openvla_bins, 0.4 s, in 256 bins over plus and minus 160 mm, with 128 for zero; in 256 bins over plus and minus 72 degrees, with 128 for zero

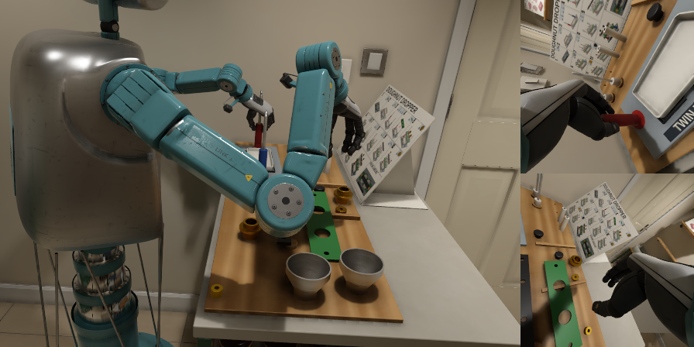R 172 -52 898, -6 92 40, 80 -20 57, 42, tips 15 18 124, 21 75 125, 4 75 125. L -2 -157 1412, -6 63 78, -100 -5 -4, 17, tips 14 -28 124, 20 -60 126, 3 -61 126. Base. Camera 532, 7 -91 -41

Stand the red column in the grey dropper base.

111 110 152 128 113 113 112 128 128 128 128 128 128 128 128 128 128 128 128 128 128 128 5 128 128 128 128 128 128 128 128 128 128 128 128
